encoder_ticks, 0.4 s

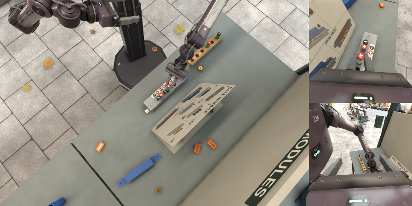R joints 0 61 31 144 -63 43 -112, 306 -103 1369, 3 95 -32, 99 3 16, 110. L joints 59 36 -103 89 -10 -11 -114, 511 -11 939, 38 -62 -69, -85 -52 -1, 19. Torso joints 914. Base. Camera 808 -242 1976, -23 11 -97, 43 90 0
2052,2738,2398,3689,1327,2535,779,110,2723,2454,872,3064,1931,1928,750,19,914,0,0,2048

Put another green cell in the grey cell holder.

2052,2738,2398,3689,1327,2535,779,110,2715,2449,868,3053,1940,1932,744,0,914,0,0,2048
